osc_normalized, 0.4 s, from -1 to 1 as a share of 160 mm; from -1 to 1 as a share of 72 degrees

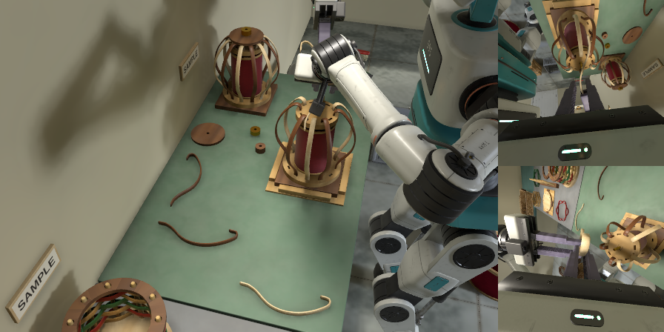R 375 37 349, -5 71 -71, 0 -71 -71, 11. L 369 65 330, 0 -71 -71, 100 -5 5, 24. Base. Camera 412 1019 958, 10 -73 -68, -99 -13 -1

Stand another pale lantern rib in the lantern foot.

[0.005, -0.009, 0.010, -0.010, -0.026, 0.028, 0.99, 0.015, 0.256, 0.112, 0.020, 0.017, 0.038, 0.62, 0.000, 0.000, 0.000]
